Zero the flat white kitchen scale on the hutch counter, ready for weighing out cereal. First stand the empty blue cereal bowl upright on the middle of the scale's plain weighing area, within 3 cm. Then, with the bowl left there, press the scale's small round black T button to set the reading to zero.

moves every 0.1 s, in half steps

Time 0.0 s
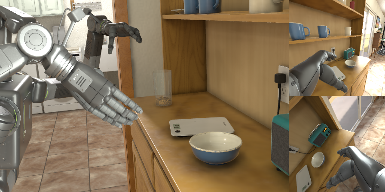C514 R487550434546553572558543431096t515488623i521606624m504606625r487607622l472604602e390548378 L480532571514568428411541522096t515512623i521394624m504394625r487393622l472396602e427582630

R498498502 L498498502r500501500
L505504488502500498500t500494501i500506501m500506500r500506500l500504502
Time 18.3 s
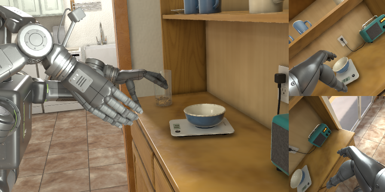C514 R487550434546553572558543431096t515488623i521606624m504606625r487607622l472604602e390547378 L504574530557582498418557503096t515512623i521394624m504394625r488394622l472396603e449584603

hold
hold
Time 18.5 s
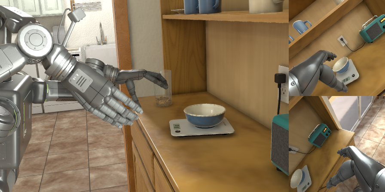C514 R487550434546553572558543431096t515488623i521606624m504606625r487607622l472604602e390547378 L504574530557582498418557503096t515512623i521394624m504394625r488393622l472396602e449584603

hold
hold
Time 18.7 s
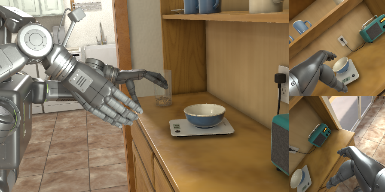C514 R487550434546553572558543431096t515488623i521606624m504606625r487607622l472604602e390547378 L504574530557582498418557503096t515512623i521394624m504394625r488393622l472396602e449584603

hold
hold
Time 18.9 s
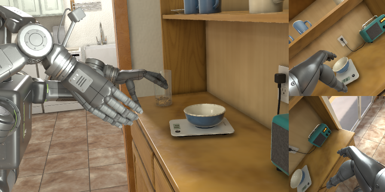C514 R487550434546553572558543431096t515488623i521606624m504606625r487607622l472604602e390547378 L504574530557582498418557503096t515512623i521394624m504394625r488393622l472396602e449584603

hold
hold
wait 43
done
